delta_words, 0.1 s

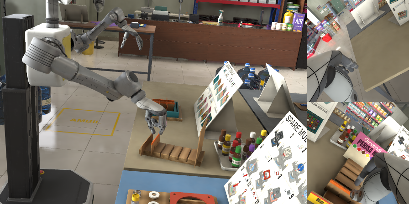R 58 563 1305, 12 99 -4, 95 -13 -29, 4, tips 16 36 134, 17 65 136, 6 47 80, -11 44 71. L -117 408 2308, 0 100 0, -100 0 -5, 104, tips 9 10 133, 25 -112 135, 7 -113 135, -11 -113 131. Base. Camera 655, 2 32 95, 100 -7 0

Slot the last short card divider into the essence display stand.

R left 1 down 8 close 1t500500500i500500500m500500499r500500499 L right 0 B500500500
